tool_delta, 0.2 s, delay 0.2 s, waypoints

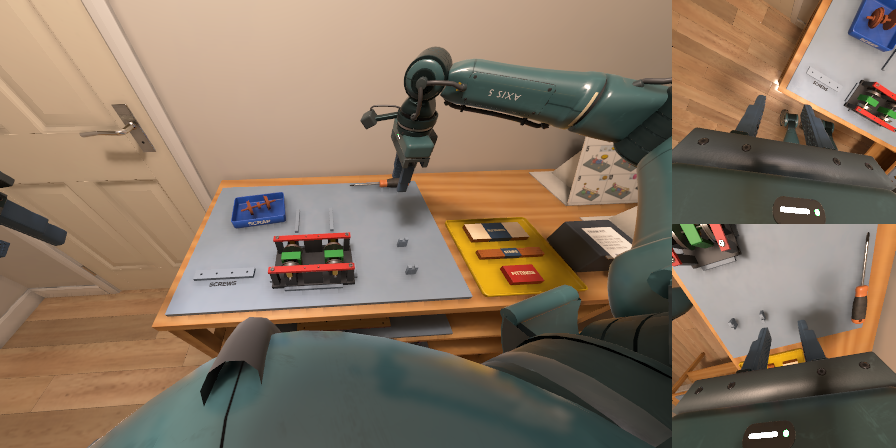R 146 304 423, 1 100 7, -5 -7 100, 39. L -389 218 175, -8 97 24, 95 0 32, 50. Base. Head -18 47. Camera 495, 0 73 68, 100 0 0

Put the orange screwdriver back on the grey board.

R506461477506501500500 L500500500499500500500 B499500500 E501500
